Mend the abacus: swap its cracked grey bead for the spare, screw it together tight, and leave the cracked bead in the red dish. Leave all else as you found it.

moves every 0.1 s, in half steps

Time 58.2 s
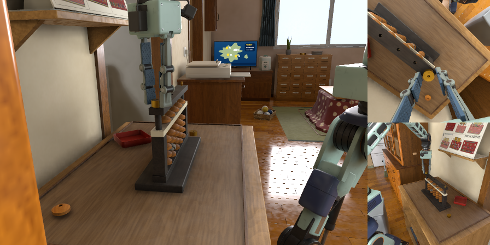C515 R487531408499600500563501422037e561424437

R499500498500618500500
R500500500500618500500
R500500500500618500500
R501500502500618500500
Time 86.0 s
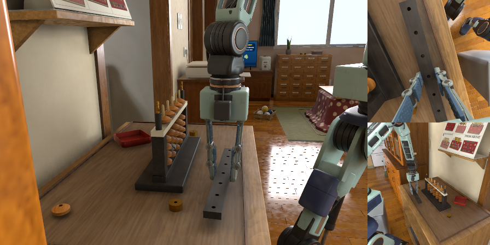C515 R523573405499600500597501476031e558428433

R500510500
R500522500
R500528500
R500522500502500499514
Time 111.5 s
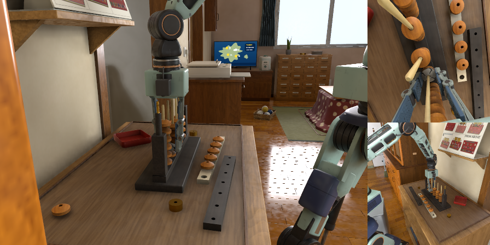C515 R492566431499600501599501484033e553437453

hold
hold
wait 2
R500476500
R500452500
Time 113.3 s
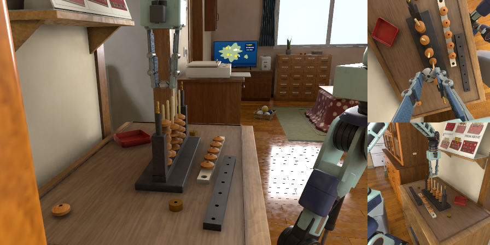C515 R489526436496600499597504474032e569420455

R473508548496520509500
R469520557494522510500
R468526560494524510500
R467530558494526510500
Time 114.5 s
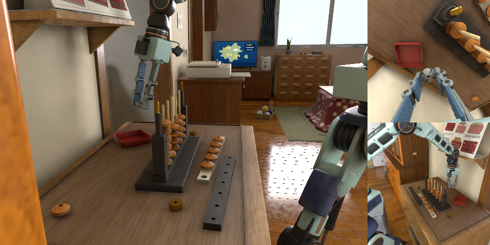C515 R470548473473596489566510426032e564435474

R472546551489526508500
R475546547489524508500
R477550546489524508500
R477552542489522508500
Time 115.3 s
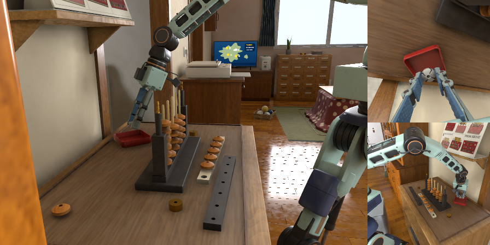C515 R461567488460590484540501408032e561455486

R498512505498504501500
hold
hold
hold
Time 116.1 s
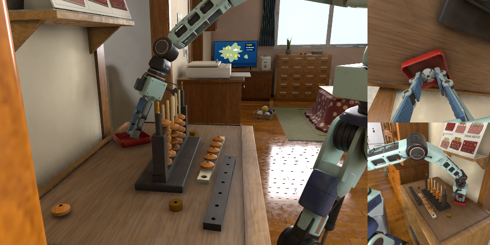C515 R461576488460590484539501408032e559461487

R501518502501500502509
hold
R502502499
hold
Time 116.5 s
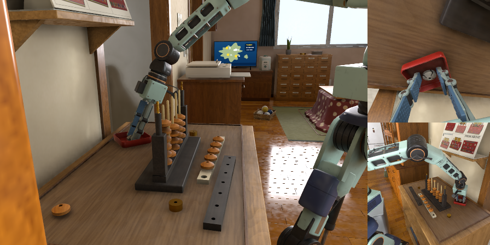C515 R461577488459590484539502408042e559462487

hold
R500486500
R500470500
R498458501
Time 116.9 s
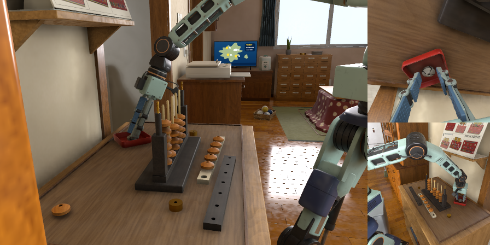C515 R461573488459590484539502408042e559460487

R502456499499500498503e513474502
R507440492
R516426483500502500500
R516414462500502500500
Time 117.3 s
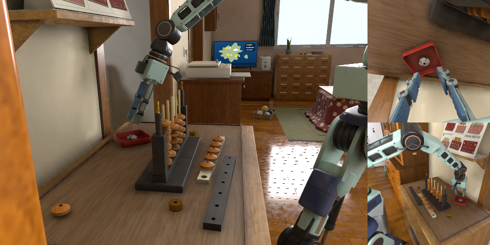C515 R463559485459590485538501408045e563450486

R516412444501502497500
R510424425
R505440410499502498500
R499456399499502498500
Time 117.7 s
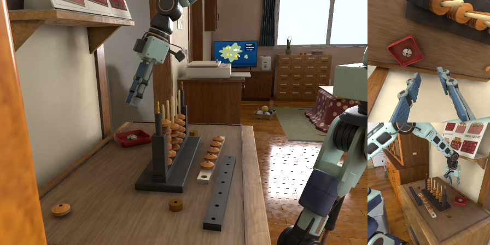C515 R465544468460590485537501407045e566434476

R495468395
R491482392501502497500
R487490389
R485498393500502500500
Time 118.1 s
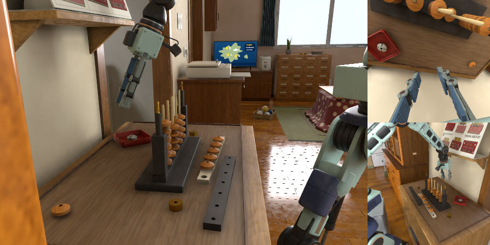C515 R462540444461591486535501406045e563428461

R485504393500502500500
R482510392499502498500
R478516394499502498500
R478524394500502500500
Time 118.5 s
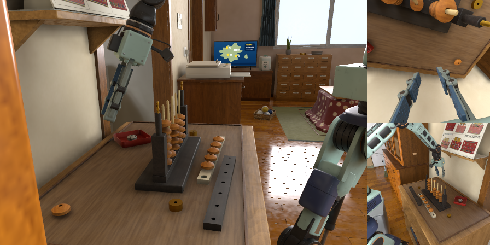C515 R458543421461591486534500406045e557430446

R478526397502502499500
R476532398
R471538400500502500500
R469546406500504500500
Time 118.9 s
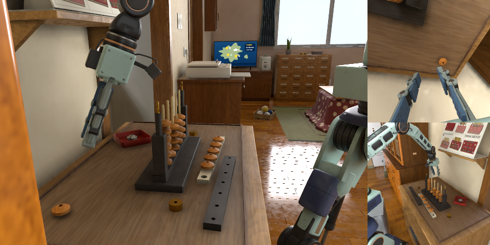C515 R451550399462592487532500405045e550438429

R468552413
R466562425500502500500
R463566442
R467560463
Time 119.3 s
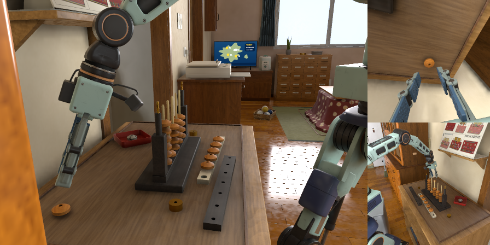C515 R444562385463592488531500405045e544456417

R477544483501502502500
R488522495
hold
R499500503498500501500
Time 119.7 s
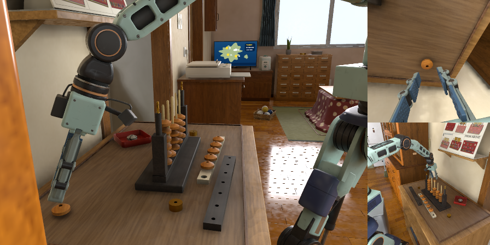C515 R441568382462592489530501405045e542464414

hold
R498502501
R497512499
R498526501
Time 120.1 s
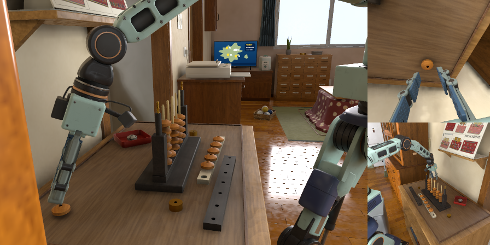C515 R441570382462592488530500405045e542465414

R498534501
R497534499
R500530500
R500522500
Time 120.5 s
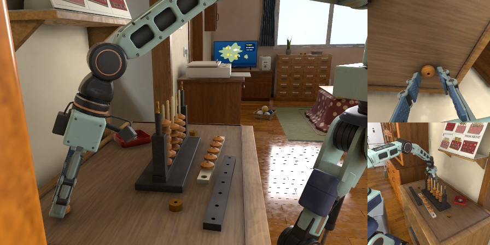C515 R441577382462592488530500405045e541470414

R502512499
hold
hold
R498500501500500500481
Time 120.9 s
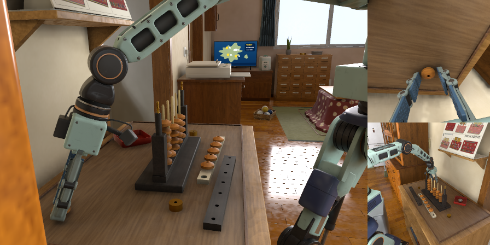C515 R441578382462592488530500405045e541471414

hold
R500500500
hold
hold
hold
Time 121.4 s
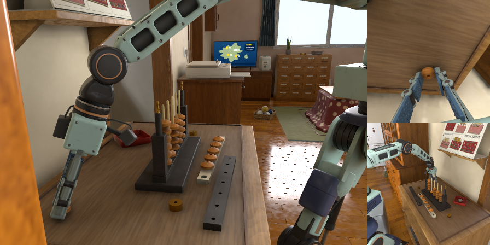C515 R441578382462592488530500405033e540471414

R500482500
R501464502500498500500
R505450504502492499500
R509448509503484496500
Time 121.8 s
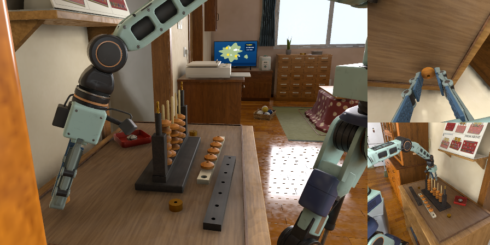C515 R441571383462592488532501405032e541466415

R518440518503478496500
R526434525503474496500
R533436533502472495500
R537442537502474495500
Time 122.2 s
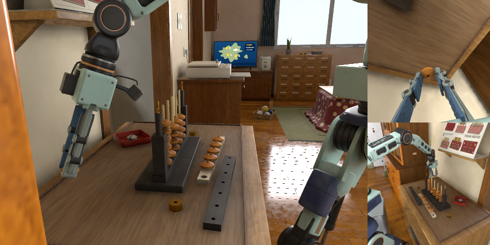C515 R447557388467593484549502413032e544453424

R539446540500474496500e519446562
R542448541501472497500e520452564
R544452545501472497500
R544456545501474497500
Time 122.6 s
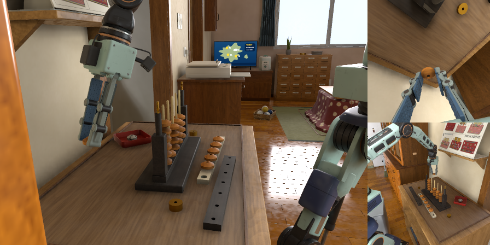C515 R456546397473594478566502425032e549441437

R546458546500472496500
R547460547500472496500
R549460551499472498500
R549462551499472498500
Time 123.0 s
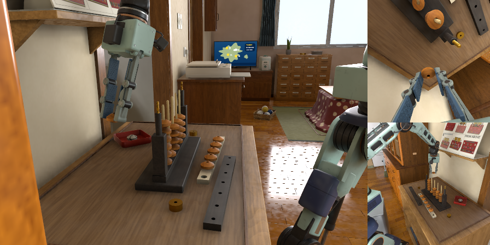C515 R466537407479594474580501440032e556432449

R549466551497474499500
R549470551497474499500
R552472552497472499500
R552474552497472499500
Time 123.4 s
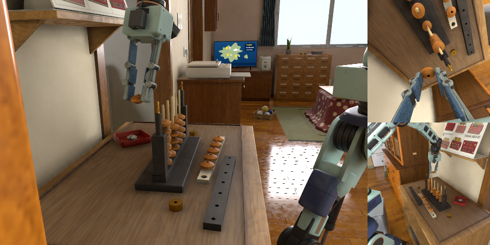C515 R476531417484594469590501455032e565426461

R549482551497476499500
R546490548497478499500
R540502542496478500500
R533512533496480502500e517508541
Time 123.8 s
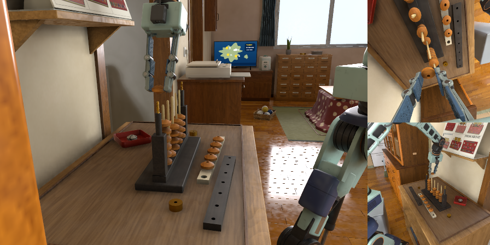C515 R487527428489593465596501473032e572424470

R523516522498486501500
R515516515500490500500
R508510507
R502502504500498500500
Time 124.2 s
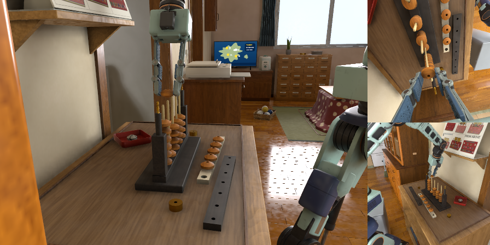C515 R492531432492592463598501483032e573426475

hold
hold
R499506498
R499512498498500501500
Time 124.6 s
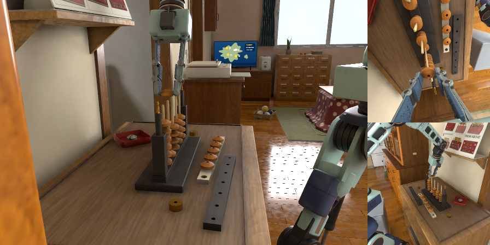C515 R492531432492592463599501483032e573426475

R499520498
R500528500
R502542499
R500554500
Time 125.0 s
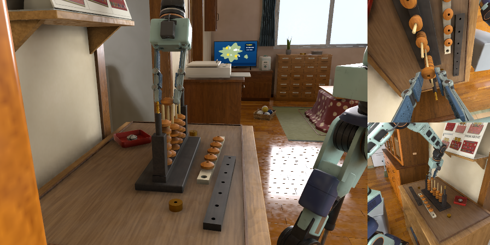C515 R492537432492592462599501483033e571429476

R500566500
R500570500
R500568500
R500560500
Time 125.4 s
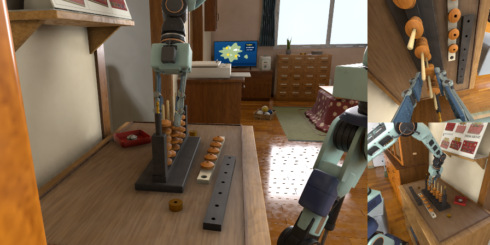C515 R492552432492592462599501483032e566436478

R500548500
R500530500501502502512
R500516500
hold
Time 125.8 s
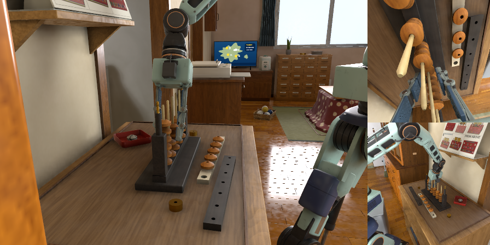C515 R492559432491592462598502482043e563440478

hold
hold
hold
R500478500
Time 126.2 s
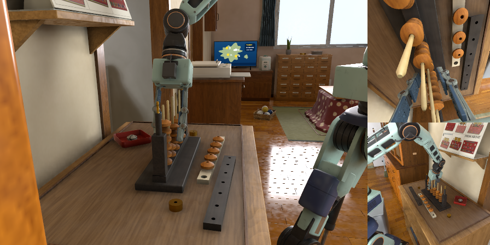C515 R492559432491592462598502482044e563440478

R500458500
R501446502
R502448499502498499500
R498456492508498498500
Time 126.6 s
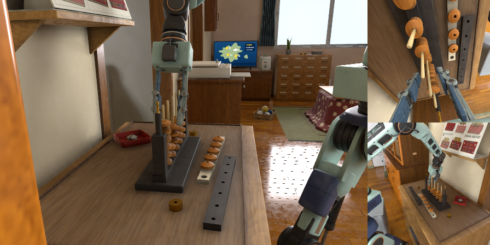C515 R492548432491593463598502483044e567434477

R496468484516500496500
R497474472524500494500
R494472467529500494500
R495472464530500493500
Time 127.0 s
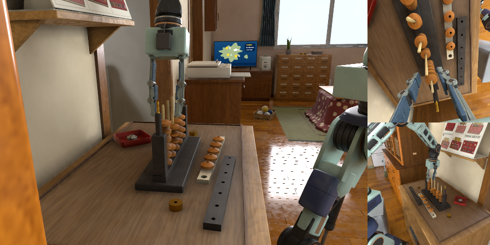C515 R491542426496598480599501483044e565427463

R494476467529500494500
R494480471523500497500
R496484475520500499500
R497488481515500499500
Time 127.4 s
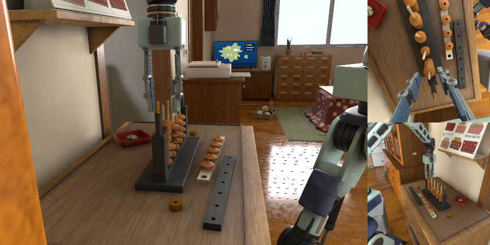C515 R490537420498600497599501483044e563424449

R497492486510500497500
R499498494505500497500
hold
hold
hold
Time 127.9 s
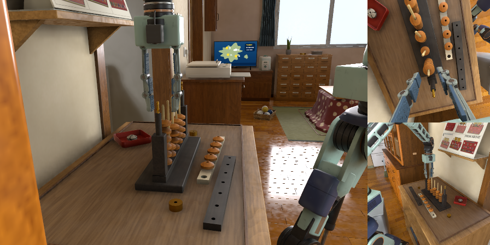C515 R489537419500600501599501483044e562425445

R500514500
R500528500
R501536502
R500534500
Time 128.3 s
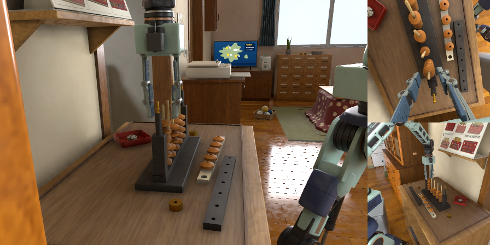C515 R489542419500600501599500483044e560426445

R502530499
R502522499
R500512500
hold
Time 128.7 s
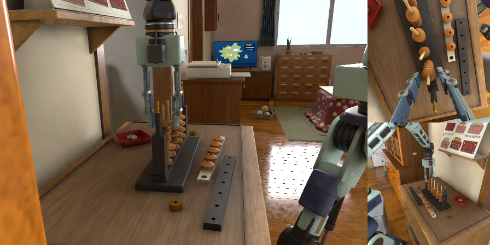C515 R490546419500600500599501483044e558428445

hold
R500498500500500500482
hold
R500500500
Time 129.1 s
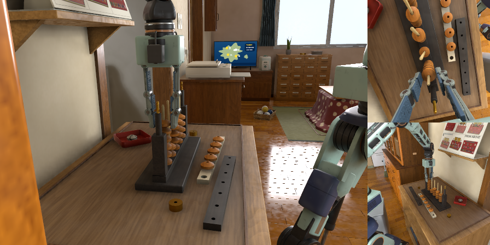C515 R489546419500600500599501483033e558428445

hold
hold
hold
R500500500500500500493
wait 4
R500482500
